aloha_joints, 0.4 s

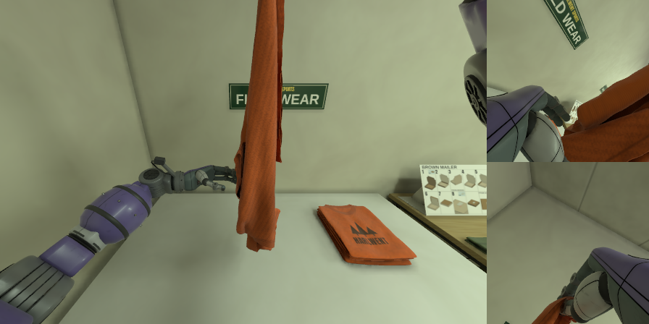R joints 130 19 -48 74 -142 73 -143, 517 -64 1722, 87 15 -47, 46 8 88, 0, tips 14 39 125, 21 49 125, 5 48 126, -12 47 122. L joints 66 33 -43 69 132 -59 14, 537 44 1222, -42 -90 -7, -91 42 0, 70, tips 15 -4 124, 21 -89 125, 4 -89 125, -13 -90 122. Torso joints 534. Base. Head 0 23. Camera 103 0 1466, 92 0 -39, 0 -100 0
[1.144, 0.571, -0.757, 1.209, 2.309, -1.025, 0.250, 0.73, 0.015, -0.004, 0.124, 0.021, -0.089, 0.125, 0.004, -0.089, 0.125, -0.013, -0.090, 0.122, 2.277, 0.330, -0.844, 1.298, -2.478, 1.266, -2.498, 0.00, 0.014, 0.039, 0.125, 0.021, 0.049, 0.125, 0.005, 0.048, 0.126, -0.012, 0.047, 0.122, 0.534, 0.000, 0.000, 0.000, -0.002, 0.399]

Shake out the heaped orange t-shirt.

[1.114, 0.562, -0.781, 1.330, 2.258, -0.917, 0.316, 0.73, 0.015, -0.004, 0.124, 0.021, -0.089, 0.125, 0.004, -0.089, 0.125, -0.013, -0.090, 0.122, 2.277, 0.329, -0.844, 1.299, -2.478, 1.266, -2.498, 0.00, 0.021, 0.080, 0.102, 0.018, 0.024, 0.112, 0.005, 0.034, 0.119, -0.012, 0.047, 0.122, 0.534, 0.000, 0.000, 0.000, -0.001, 0.399]
